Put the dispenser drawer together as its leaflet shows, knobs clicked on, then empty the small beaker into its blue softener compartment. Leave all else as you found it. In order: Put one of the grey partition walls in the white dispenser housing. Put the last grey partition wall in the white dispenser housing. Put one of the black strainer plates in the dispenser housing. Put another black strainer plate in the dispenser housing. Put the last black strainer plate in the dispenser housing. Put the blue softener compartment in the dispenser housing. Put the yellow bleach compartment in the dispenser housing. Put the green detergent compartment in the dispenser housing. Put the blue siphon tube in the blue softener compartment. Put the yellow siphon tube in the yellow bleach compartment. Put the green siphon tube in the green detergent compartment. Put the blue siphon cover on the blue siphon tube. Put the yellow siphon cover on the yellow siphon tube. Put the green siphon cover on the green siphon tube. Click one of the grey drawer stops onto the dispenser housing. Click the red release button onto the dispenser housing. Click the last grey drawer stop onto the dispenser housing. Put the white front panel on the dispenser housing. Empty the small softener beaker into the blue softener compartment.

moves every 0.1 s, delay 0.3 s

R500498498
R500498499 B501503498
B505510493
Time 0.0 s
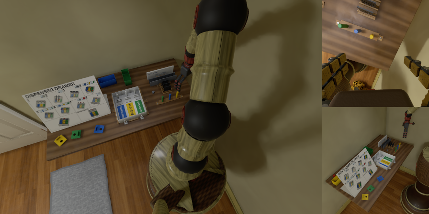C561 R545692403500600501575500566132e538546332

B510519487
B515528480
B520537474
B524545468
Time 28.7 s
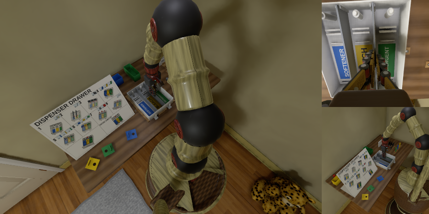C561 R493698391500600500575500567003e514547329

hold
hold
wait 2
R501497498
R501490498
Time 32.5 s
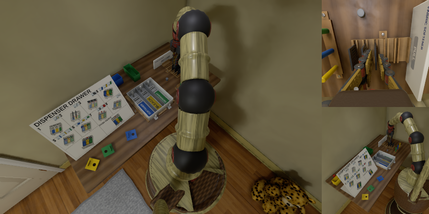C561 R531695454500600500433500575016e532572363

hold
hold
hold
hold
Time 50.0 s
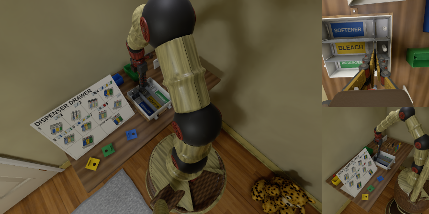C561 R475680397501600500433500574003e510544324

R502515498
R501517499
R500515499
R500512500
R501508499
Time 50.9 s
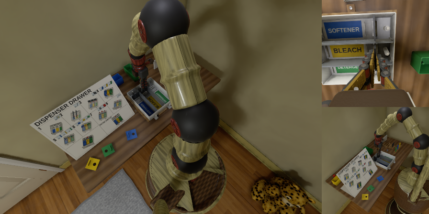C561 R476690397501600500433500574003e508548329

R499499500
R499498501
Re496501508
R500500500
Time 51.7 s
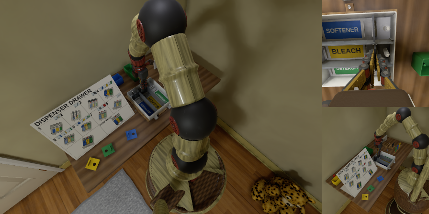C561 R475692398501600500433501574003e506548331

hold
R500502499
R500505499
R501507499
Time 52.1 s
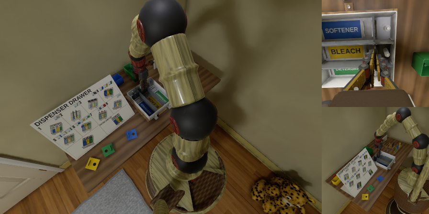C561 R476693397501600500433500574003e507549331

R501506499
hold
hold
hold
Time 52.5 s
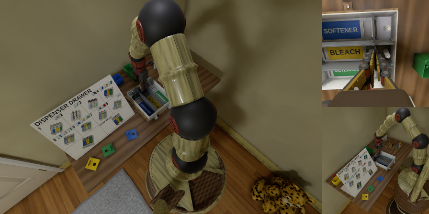C561 R476695397501600500433500574003e506550332

R501499499500500500510
R501500499500500500509
hold
hold
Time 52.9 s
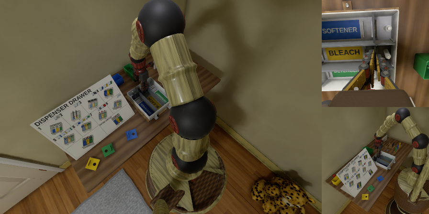C561 R476696397501600500433500574003e506550332

hold
R500498499
R500491499
R501483499
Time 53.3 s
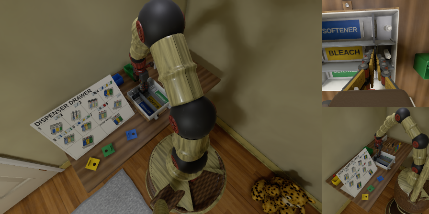C561 R476696397500600500433500574007e506550333

R503478500
R506478503
R512485508
R520492514
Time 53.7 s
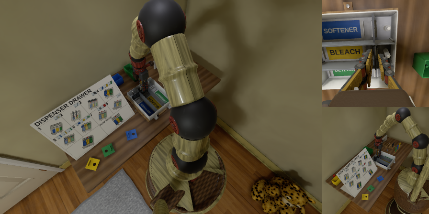C561 R476693397501600500433500574015e507549331

R531496521
R539497527
R547497532
R551497535500500500500
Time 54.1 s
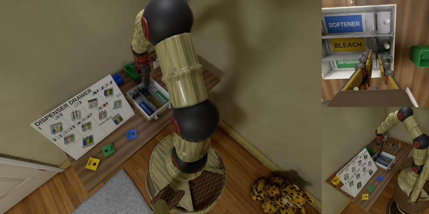C561 R481687401500600500433500574015e510547330

R552496536
R552496536
R552496535
R552496535
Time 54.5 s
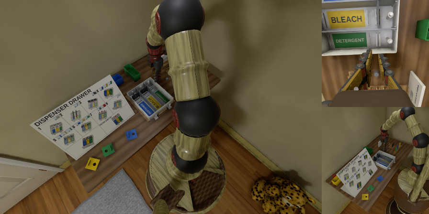C561 R499686414500600500433500574015e518549337

R551497534
R548497533501500500500
R541497529
R533497523
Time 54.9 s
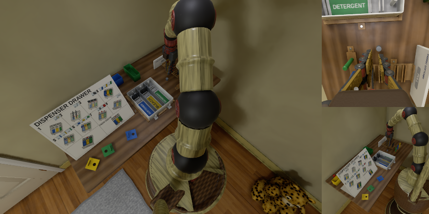C561 R521685430500600499433500574015e527554346

R523497515
R515497509
R507497503
hold
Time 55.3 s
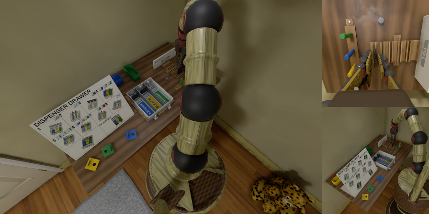C561 R539685442499600499433500574015e535560353

hold
hold
hold
hold
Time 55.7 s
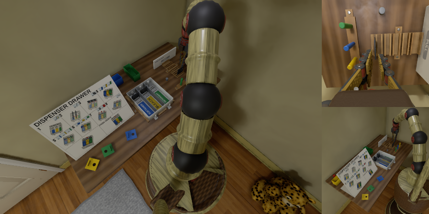C561 R543685445500600500433500574015e537562355

R499498499
hold
R499498498
hold
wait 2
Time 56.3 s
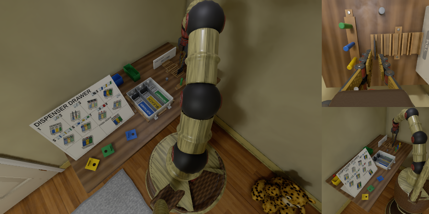C561 R543685445500600500433500574015e537562355

R498503497
R496508496
R495515495
R495518496
R497518496
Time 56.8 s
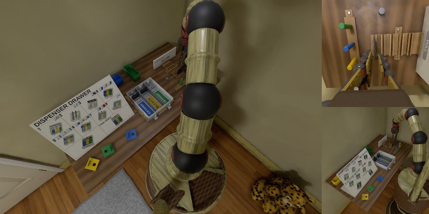C561 R542685445500600500433500574015e537562355

R499512498500500500485
R500506498
R500502499
hold
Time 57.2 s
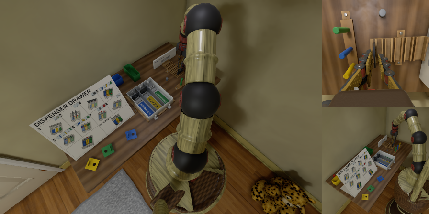C561 R541693444500600500433500574015e536565357

hold
hold
hold
hold
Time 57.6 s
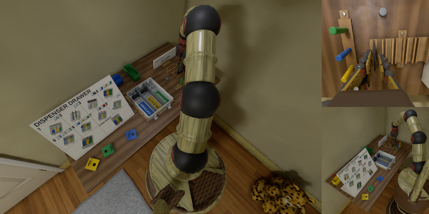C561 R541695443500600500433500574015e536566358

hold
hold
hold
hold
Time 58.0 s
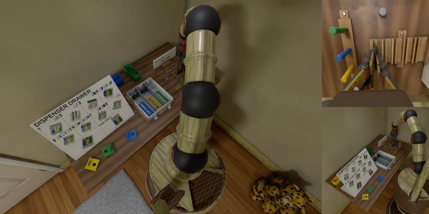C561 R541695444500600500433500574004e536566358

hold
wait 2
R500490498
R499483498
R497476497
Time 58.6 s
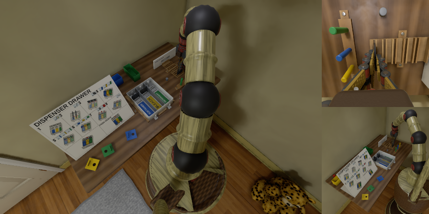C561 R541695444500600499433500574003e536566358

R494476495
R487480490
R479486484
R468488477
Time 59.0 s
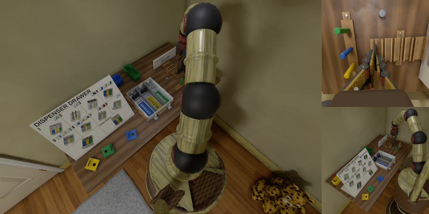C561 R540690443500600500433500574003e536563355

R459486472500500500500
R453485468
R450487465
R449490464
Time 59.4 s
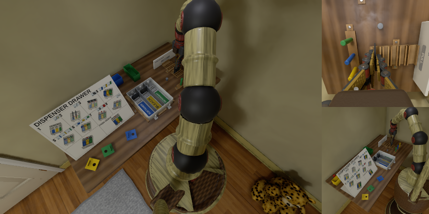C561 R531684437500600500433500574003e531557349

R449493465
R452496467
R457498470
R465498476
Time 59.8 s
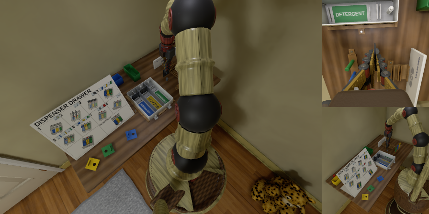C561 R511679424501600501433500574003e523549338

R474499482
R485502489
R493504494
R497502497
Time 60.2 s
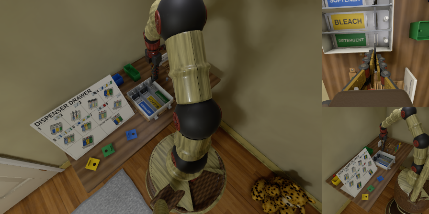C561 R493678412500600500433500574003e516545331

R499500498
hold
hold
hold
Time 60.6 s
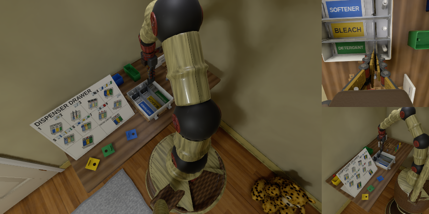C561 R488680409500600500433500574003e514546330

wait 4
R500504499
R501509498
R501515498
R500516499
R500515499
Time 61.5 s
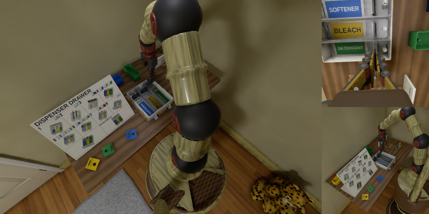C561 R488681409500600500433500574003e514546331

R500512499
R501509498
R500506498
R500503499
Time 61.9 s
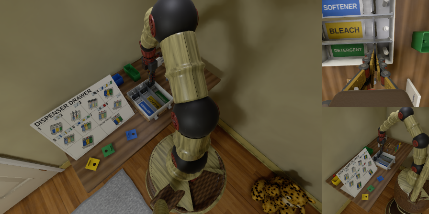C561 R488688409500600500433500574003e513549334

R500502499
R500500500
R499499500
R499498500
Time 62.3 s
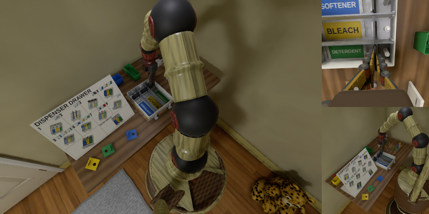C561 R488691409500600500433500574003e513550336

R499499500
R499500500
R500501499
hold
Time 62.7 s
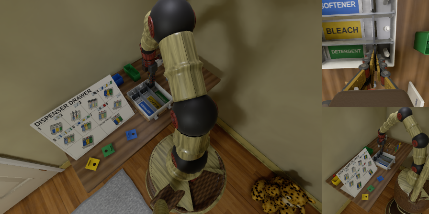C561 R488692409500600499433500574003e512551336

hold
hold
R500502499
R500505499
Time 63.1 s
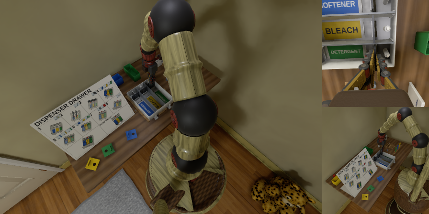C561 R488693409500600500433500574003e512551337

R500507499
R500505499
R500503499
hold
hold
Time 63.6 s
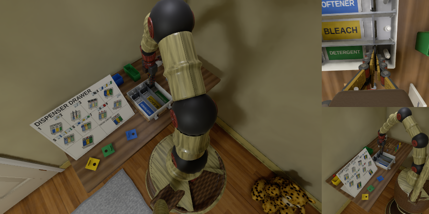C561 R488695409500600500433500574003e512552338

R500499499501500500510
R500499499501500500509
hold
hold
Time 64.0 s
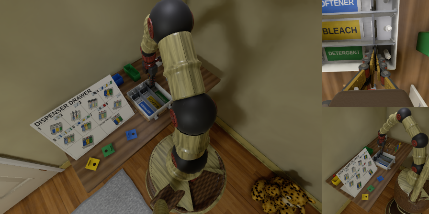C561 R488696409500600500433500574003e512553339

R500499498
R500497498
R500490498
R500481499
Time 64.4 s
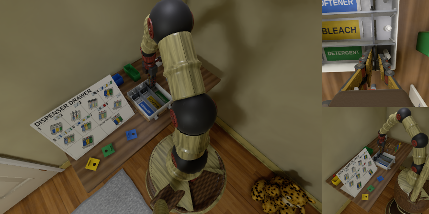C561 R488696409500600500433500574015e512553338

R497477500500502500500
R491478501500506500500
R480485504500513500500
R468493508500520500500
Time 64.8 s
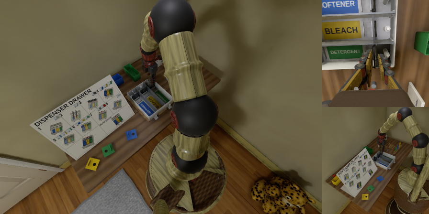C561 R488692409500600500433500574015e512551336

R455497512500529500500
R444496516500536500500
R438495516500540500500
R435495516500543500500
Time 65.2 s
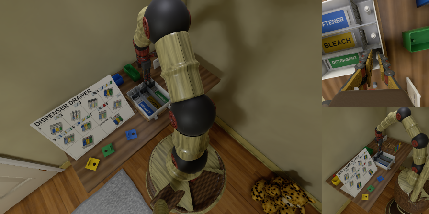C561 R478687412500600500452500588015e509550336

R435494517501543500500
R436495517501542500500
R444496515501537501500
R455497512501531501500
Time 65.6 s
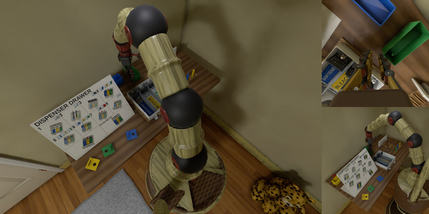C561 R451685419501600500510500600015e497558341

R469496508501522501500
R481496505501514501500
R493497502500507501500
hold
